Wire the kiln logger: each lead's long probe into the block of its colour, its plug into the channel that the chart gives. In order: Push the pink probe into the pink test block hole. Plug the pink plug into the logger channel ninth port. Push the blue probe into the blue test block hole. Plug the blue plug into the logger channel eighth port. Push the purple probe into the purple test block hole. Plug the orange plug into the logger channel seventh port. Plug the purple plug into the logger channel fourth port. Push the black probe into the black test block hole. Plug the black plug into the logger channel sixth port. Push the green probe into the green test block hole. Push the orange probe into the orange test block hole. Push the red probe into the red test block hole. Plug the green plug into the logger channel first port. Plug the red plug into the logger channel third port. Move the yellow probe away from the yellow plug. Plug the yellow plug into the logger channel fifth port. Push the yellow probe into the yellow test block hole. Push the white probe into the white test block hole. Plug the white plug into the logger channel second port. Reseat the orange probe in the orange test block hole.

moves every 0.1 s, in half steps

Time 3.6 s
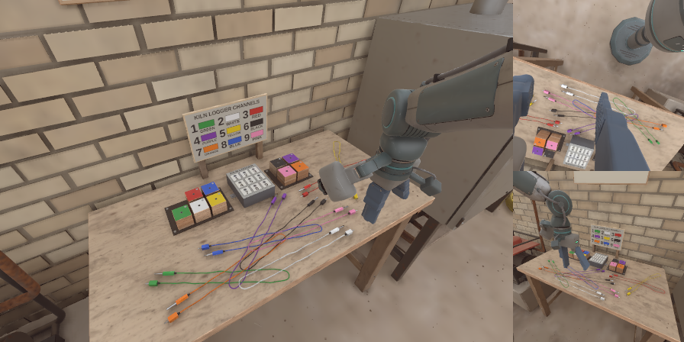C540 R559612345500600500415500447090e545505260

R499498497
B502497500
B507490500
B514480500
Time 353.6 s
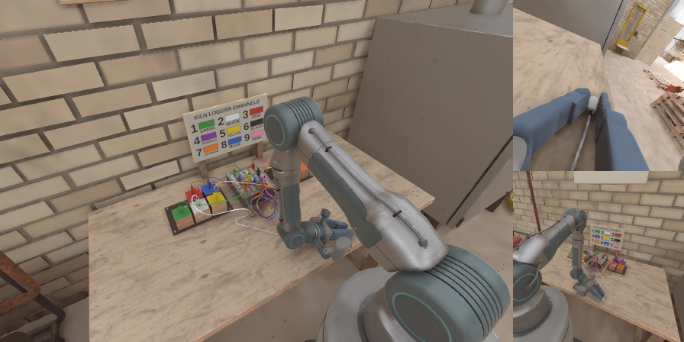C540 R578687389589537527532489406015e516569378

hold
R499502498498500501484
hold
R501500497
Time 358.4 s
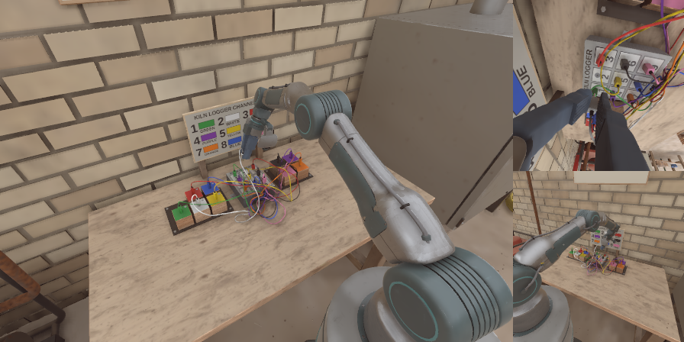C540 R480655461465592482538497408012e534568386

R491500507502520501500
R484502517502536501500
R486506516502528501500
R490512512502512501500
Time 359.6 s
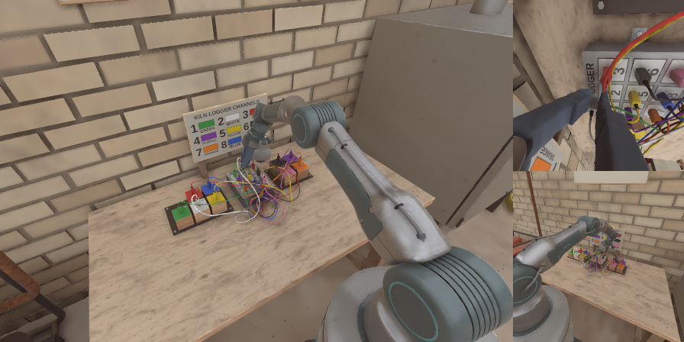C540 R477671465462592490521498402012e533576388

R501506496
R501502496
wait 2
R501498496
R501496496
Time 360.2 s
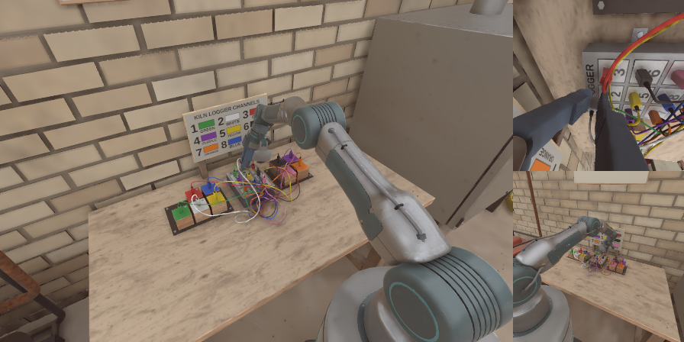C540 R477671465462592490521498402012e533576388

R504496491
R507496485
R511496480
R511496480
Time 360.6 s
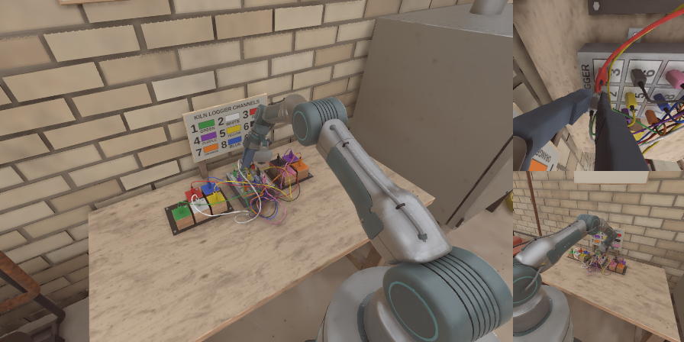C540 R478671463462592490521498402012e533573388

R510496482
R507496485
hold
hold
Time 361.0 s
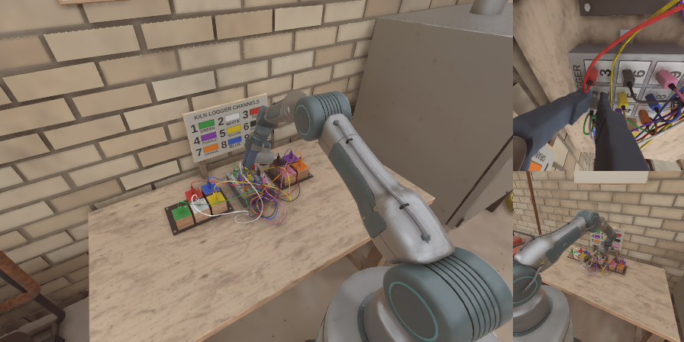C540 R480671461462592490521498402012e534569387

R499504496
R499510496
hold
R501502496
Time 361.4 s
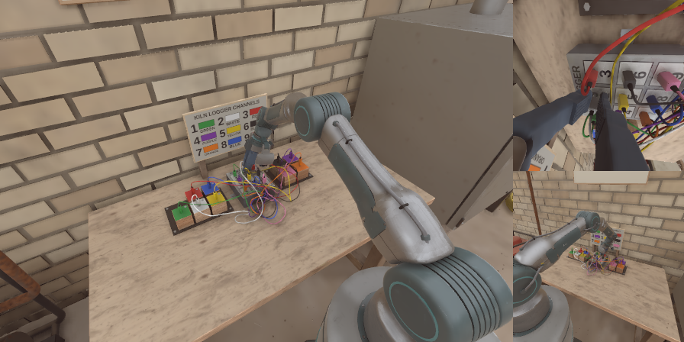C540 R480672461462592490521498402012e534570387

hold
hold
R503508497500498484500
R505514495500498471500
R506522493501500476500
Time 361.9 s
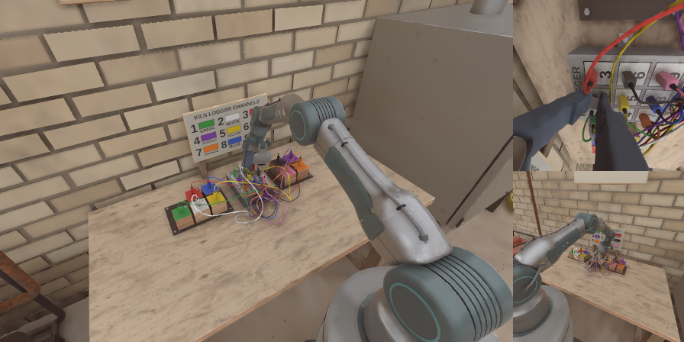C540 R480673461472596490522496402012e531572387

R506526491
R508532490499500496500
R506534489
R505532489
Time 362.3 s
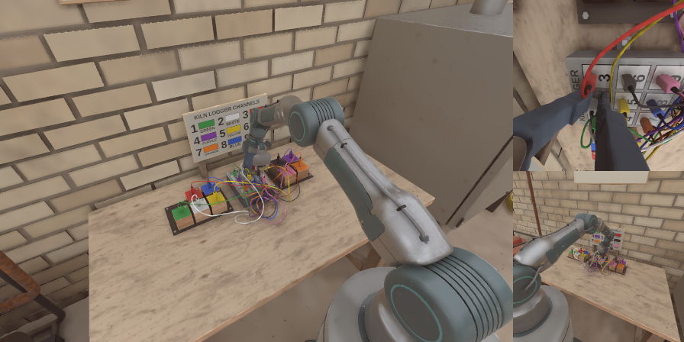C540 R481674461473596491521497402012e530573386

hold
hold
R502514490
R501502494497498495510
R501500494497498497506
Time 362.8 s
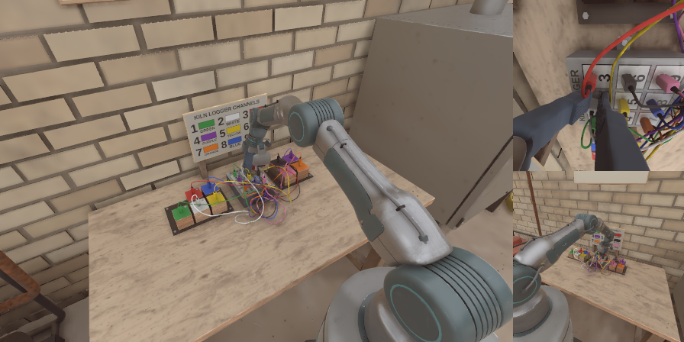C540 R481674461474596491521496402012e530573386

R501500494498500498500
hold
hold
R503490497
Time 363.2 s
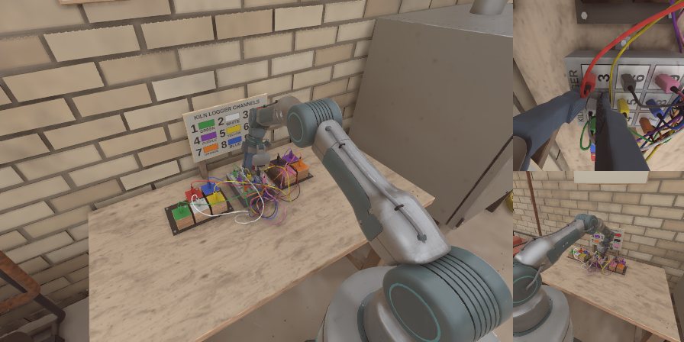C540 R481675461475596490521495402018e530574386

R505482495
R507466495
R507450495
R507432495
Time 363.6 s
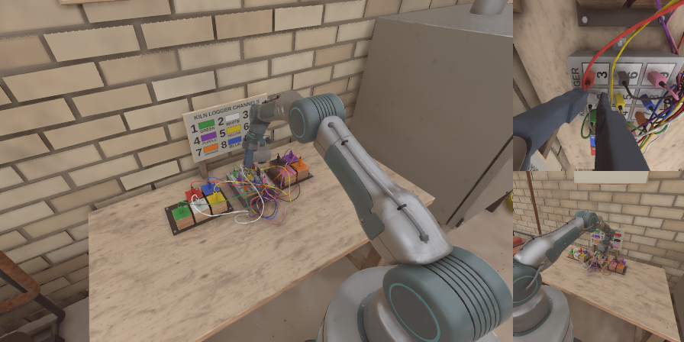C540 R482669461475596490521495402018e531569385

R506418493
R504406491
R507402487
R516406467
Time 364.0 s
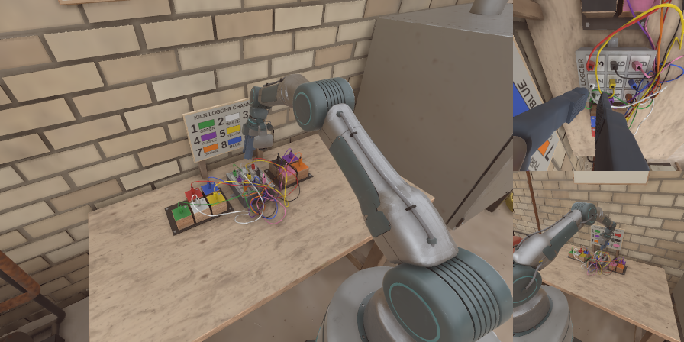C540 R483651460475596490521496402019e533558381

R530412441500500500540
R538420420502500502540
R544426411500500500540
R545438408500500500540
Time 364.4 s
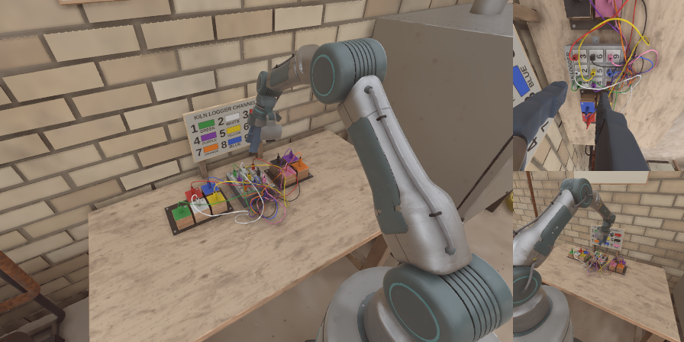C540 R489637448474596491521497402050e539536369

R545446409500500500530
R543460415
R539474425
R528494445497500497500
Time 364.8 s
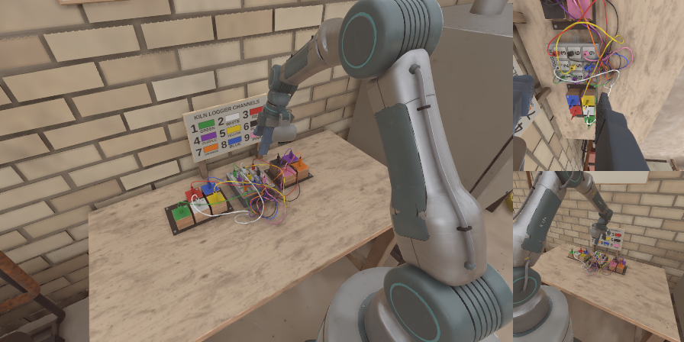C540 R499626429474596492520498402090e545520354

R516508463
R508512481497498497500
R504508493
R500502498498500500500
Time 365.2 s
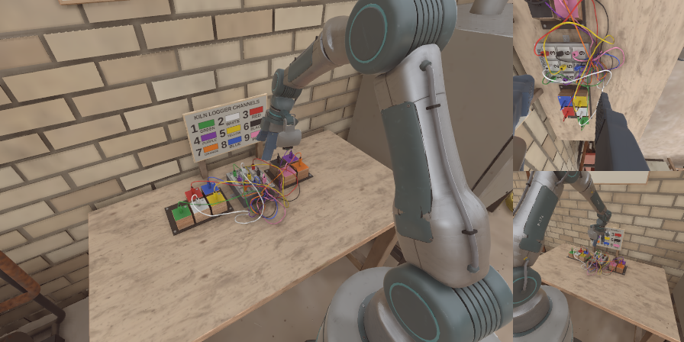C540 R501628424475596490521495402090e546519352

hold
hold
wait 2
R502494498500500500460
R504488501502500500460
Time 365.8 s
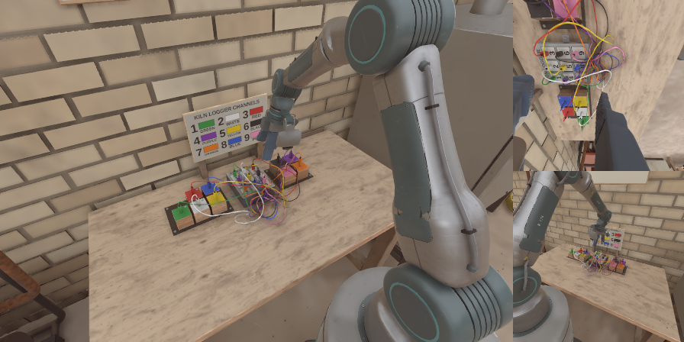C540 R501628424475596490521495402090e546519353

R514486511504498499460
R525488524507494497460
R539500544507490495473
R554512560508488492500
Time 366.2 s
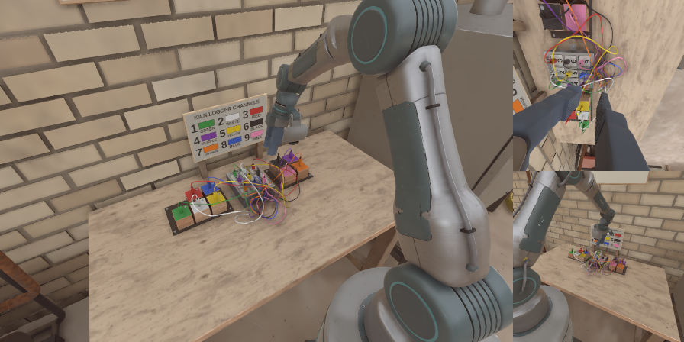C540 R507627431478597493526499403023e548520354

R567526575507486487500
R576536584508482486500
R581546590507480485500
R584552591507480486500
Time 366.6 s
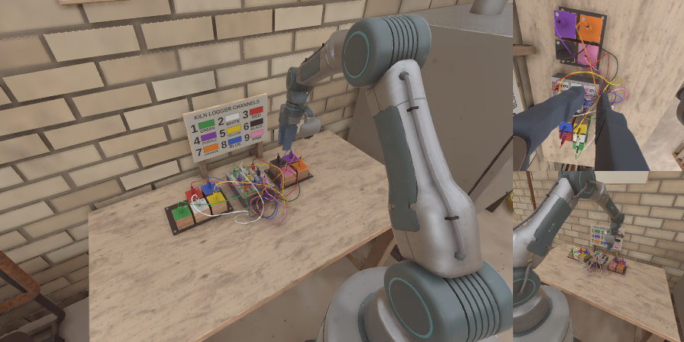C540 R523635449488599495538500407023e550529366

R582558591507480483500
R579560585507482484500
R566560574505484485500
R554556560504484488500
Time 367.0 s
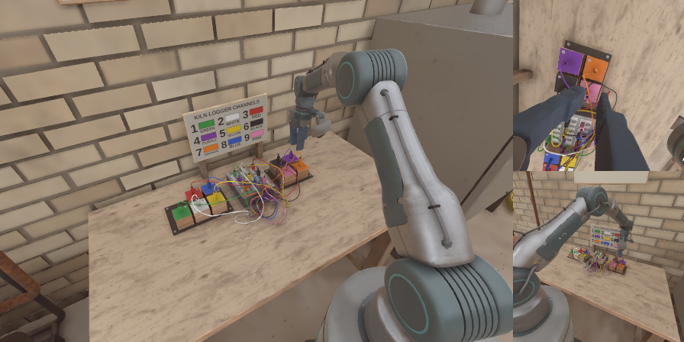C540 R538648466499600496549497413023e553545380

R537548539503490490500
R522536522503494495500
R509520508
R503510502501500498500
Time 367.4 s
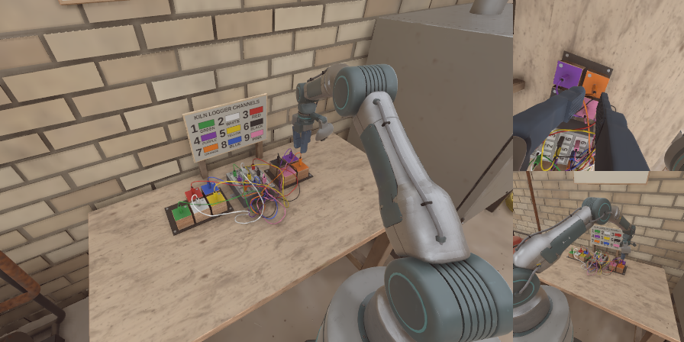C540 R543655471502600497553497415023e554554385

hold
hold
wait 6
R499496497
hold
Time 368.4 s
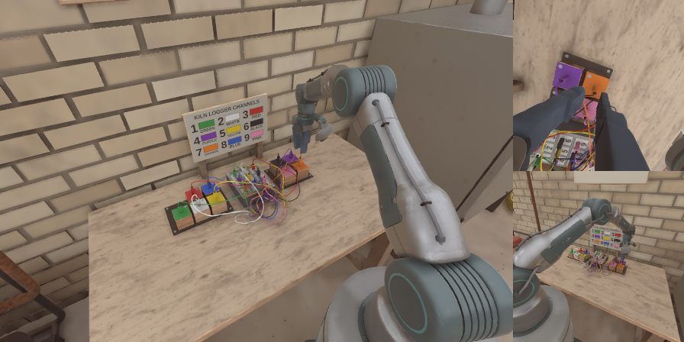C540 R543656471502600497552496415023e554555385

hold
hold
R497496493500524500500
R495496492500552500500
R496498491500576500500
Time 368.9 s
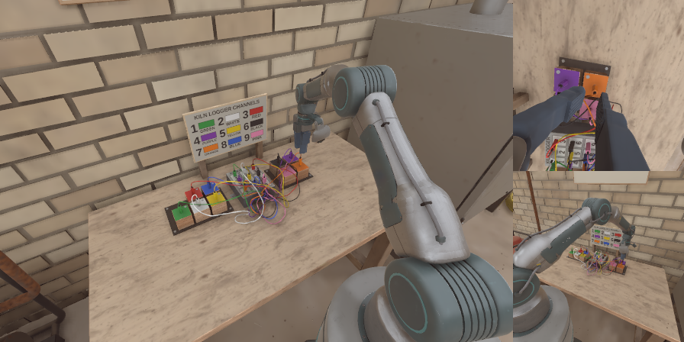C540 R542656471502600497537496407023e554554385

R495500491500588500500
R494504492502594500500
R493506493502592500500
R493512493500582500500
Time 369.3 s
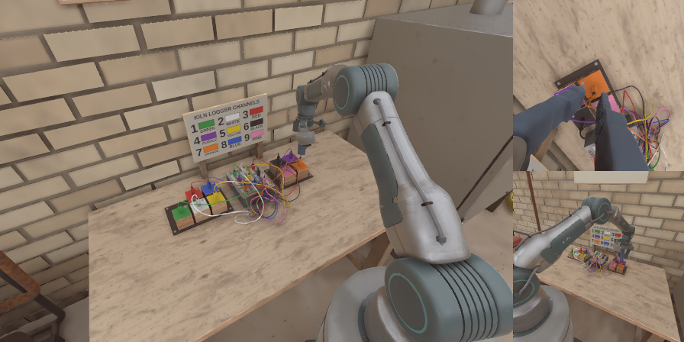C540 R541657470499600497467497406023e554553385

R495516495500566500500
R497522497500540500500
R498524496
R498524497
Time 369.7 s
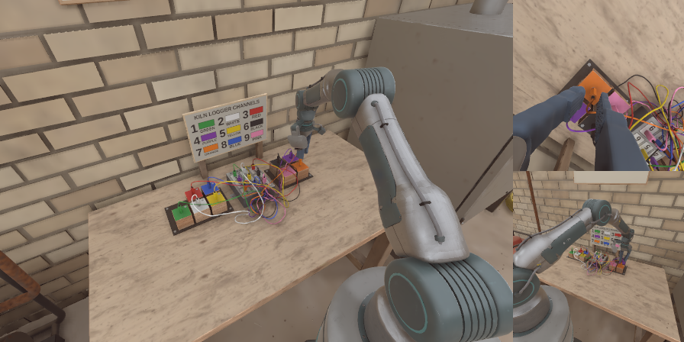C540 R540662470499600497445497417023e554556386

R500524496
R500520496
R501516497500500500494
R500508500
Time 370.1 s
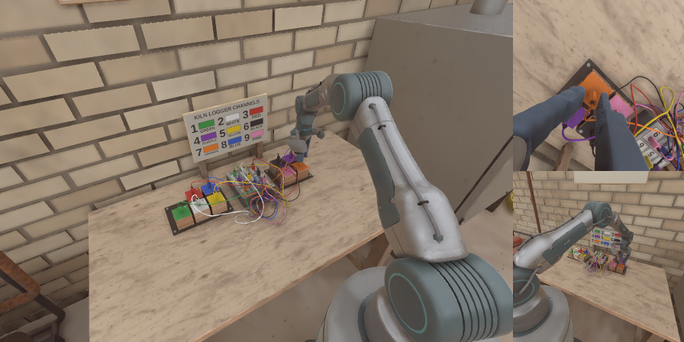C540 R540666470498600497445497417023e554558387

R501502502500500500477
R502498499
R501498497
hold
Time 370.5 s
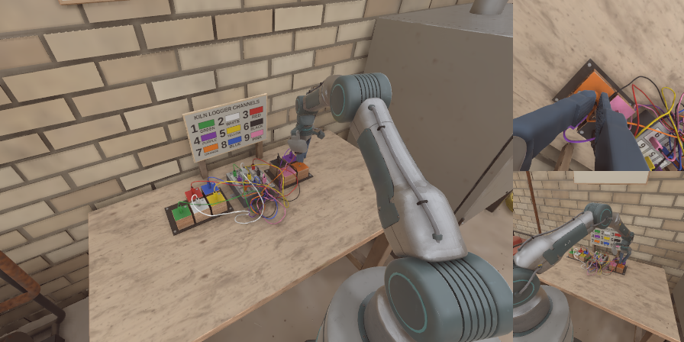C540 R541667470498600496445496417006e554559388

hold
R500502496
R501506494
R501510494
R501514494
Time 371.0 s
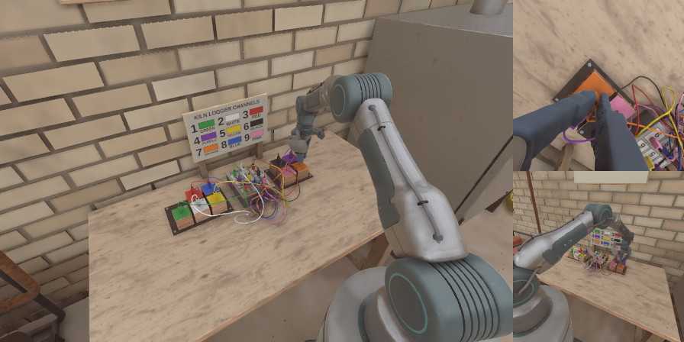C540 R541667470498600497445496417006e554559388

R501518494
R500522493
R500524493
R502524492
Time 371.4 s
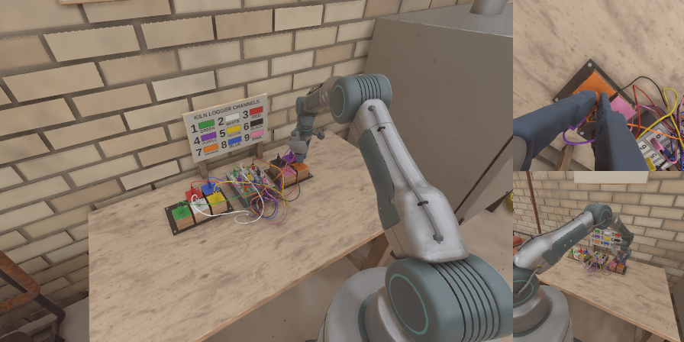C540 R541668470498600497445497417006e554560388

R501526490
R501526490
hold
hold
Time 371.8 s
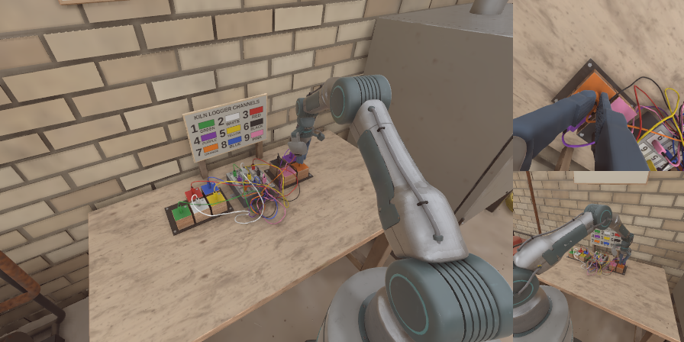C540 R541669471498600498445497417007e554560388

R501524490
R501526490
R501528490
R500528488
hold
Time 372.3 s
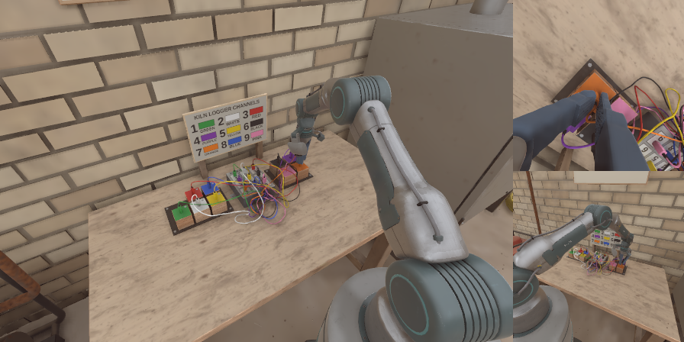C540 R541670471498600498445497416007e554561388

hold
R501532490
R501536490
R501540487
R501542487
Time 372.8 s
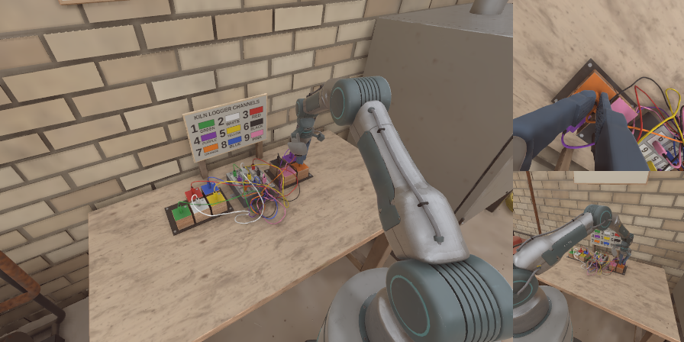C540 R541670471498600498445497416007e554561389

R501544487
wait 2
R501530490
R500516493
R501506494
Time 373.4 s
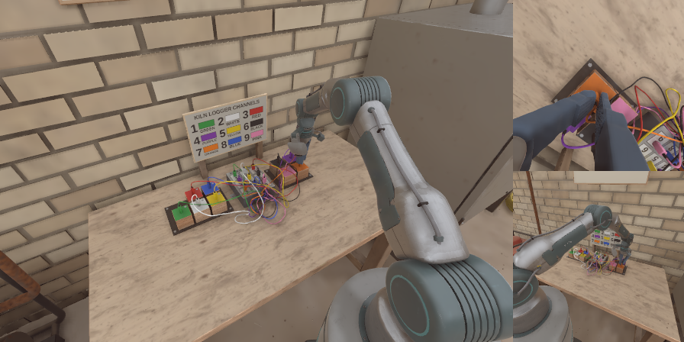C540 R541670471498600498445497416007e554561389

R500498496
R500492496
R500490496
hold
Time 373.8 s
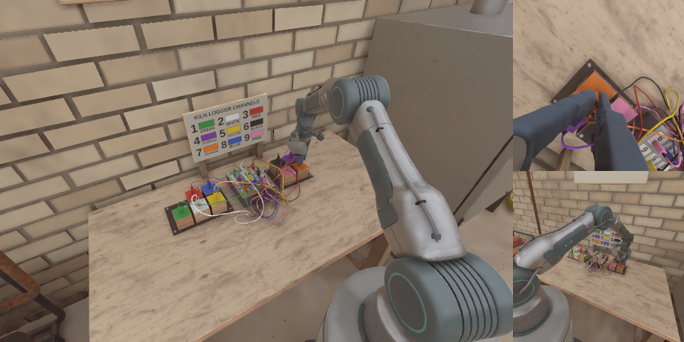C540 R541670471498600496445496417007e554561388

hold
hold
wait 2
R501486497
R500482500
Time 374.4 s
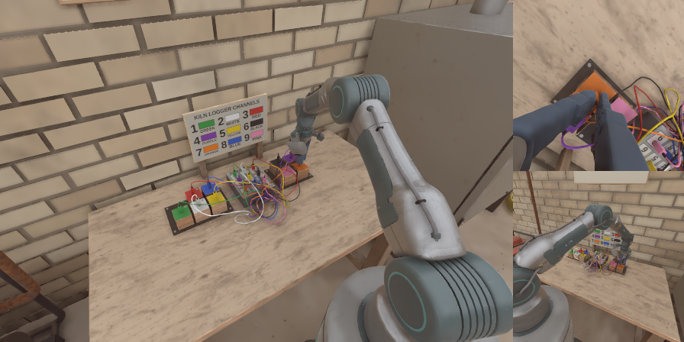C540 R541670471498600496445496417007e554560388

hold
hold
hold
hold
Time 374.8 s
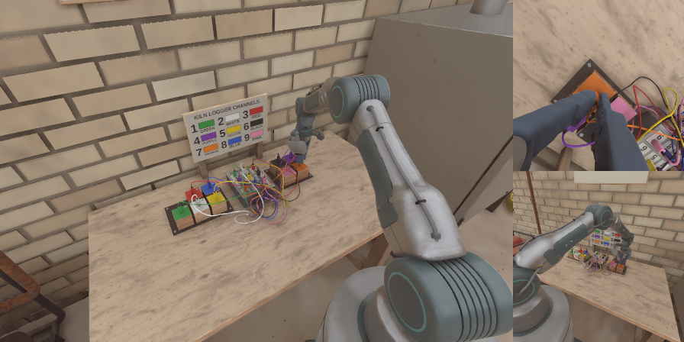C540 R541669471498600496445496417007e554560388

hold
hold
R499484498
R499478498
R499474498
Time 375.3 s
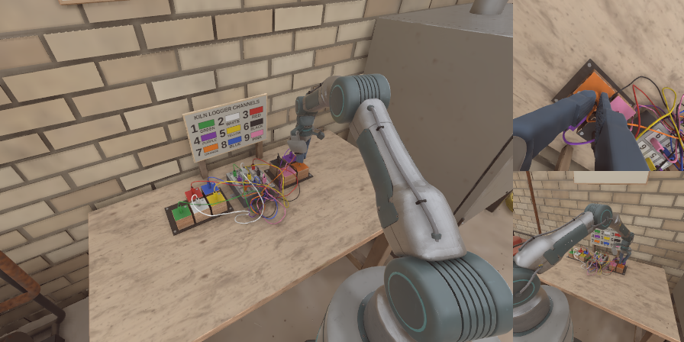C540 R540668471498600496445496417007e554560388

R499474498
R499476498
R502484499
R502492499
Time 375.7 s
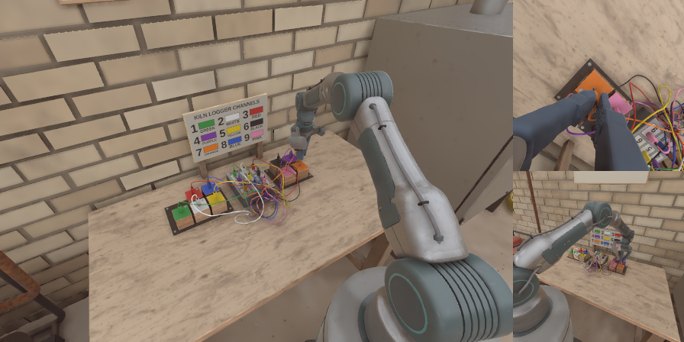C540 R540664470498600496445496417007e554558387

R502496499
hold
hold
hold
R503504498
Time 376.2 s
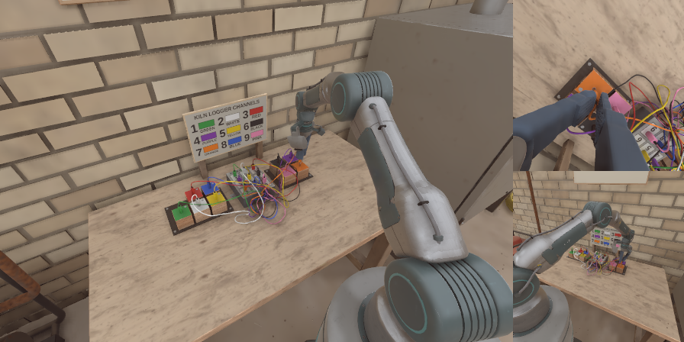C540 R540663470498600496445495417006e554558387

R503510498
R503516498
R503520498
R503524498
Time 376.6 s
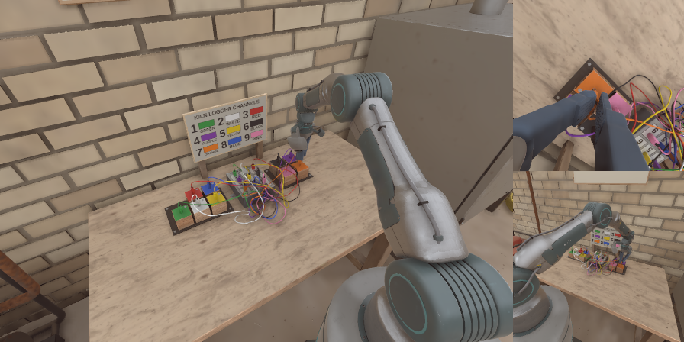C540 R540665470498600496445496417006e554559388

R502526496
R504528495
R503532493
R503536493
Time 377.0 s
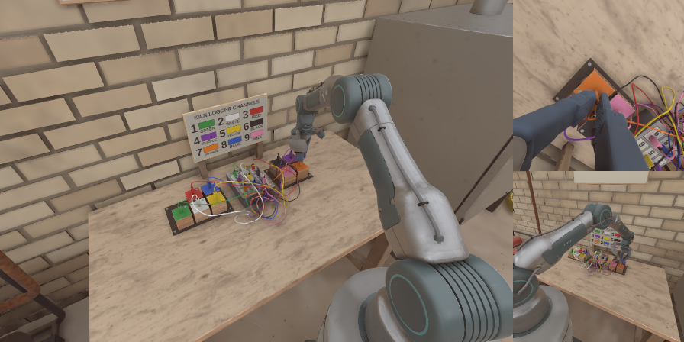C540 R540667471497600497445496417006e554560388

R503538493
R504536491
R504534491
R502532489
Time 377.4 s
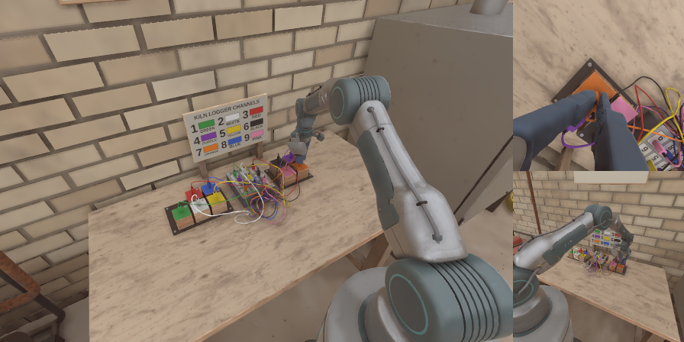C540 R540670471498600497445497417007e554561389

R502534489
hold
hold
R502518492
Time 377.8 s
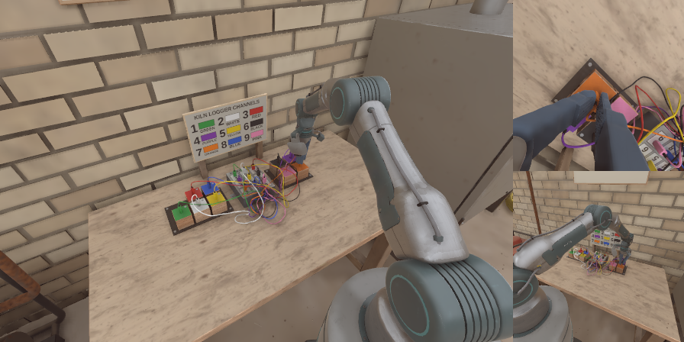C540 R540670471498600498445497417007e554561389

R500504496499500498518
R500500496
hold
hold
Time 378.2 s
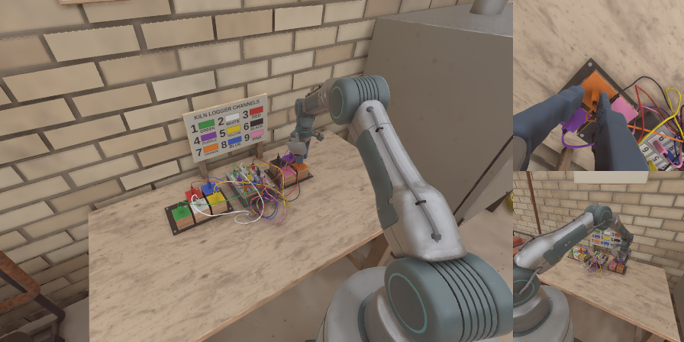C540 R540670471498600497445497417025e554561388

R501498494500500500500
R498498494
R497498492
hold
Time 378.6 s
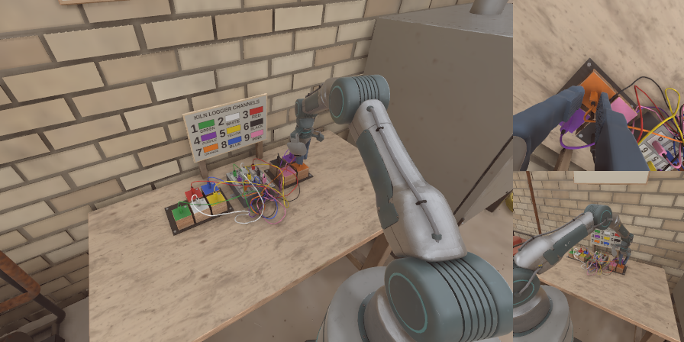C540 R540670470498600497445497417025e554560388

R497496492
R498494494
R498488494
R500480496
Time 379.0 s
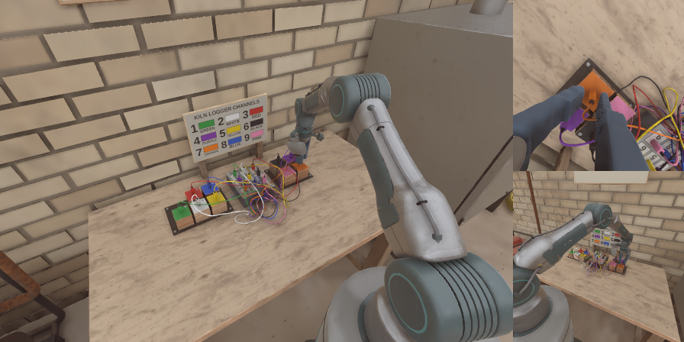C540 R540669470498600497445497417025e553559388

R500468496
R498452494
R497434492500500500540
R495420484500500500540
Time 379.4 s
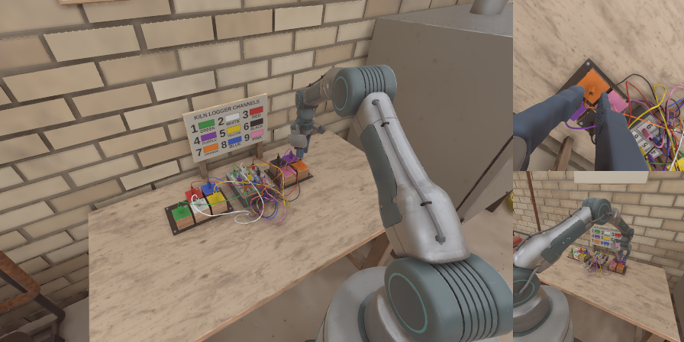C540 R540658469498600497445497417025e554554385

R493410474500500500540
R485412450500500500540
R477422430500500500540
R470444412500500500525
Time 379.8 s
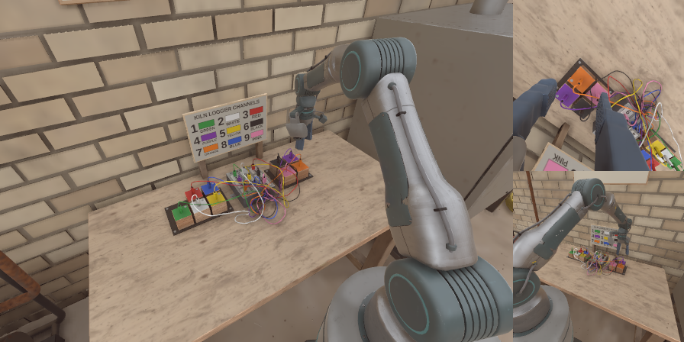C540 R537643461498600498445497417065e553539376

R470464405
R472482408
R474490419
R480494439
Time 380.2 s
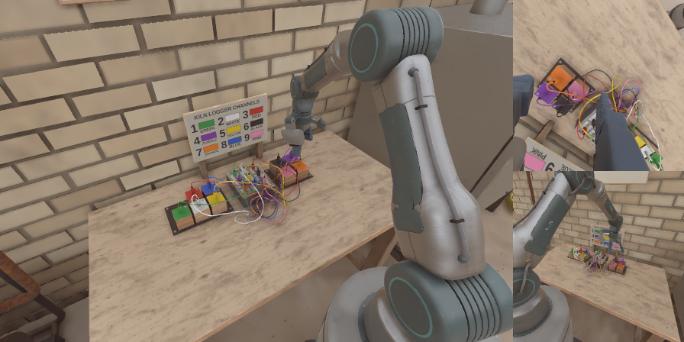C540 R530638441498600498445497417090e551526363

R486496456
R492498472
R494498483
hold
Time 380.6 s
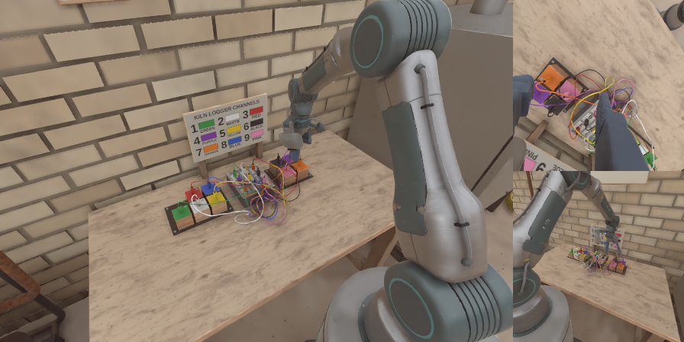C540 R529638436498600498445497417090e551523359

hold
hold
hold
hold
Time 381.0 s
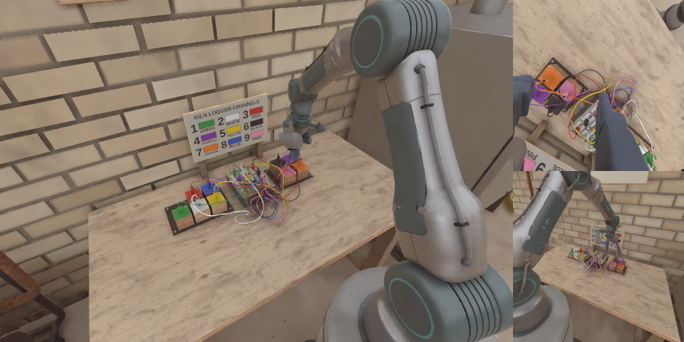C540 R529638436498600497445497417090e551523359

hold
hold
hold
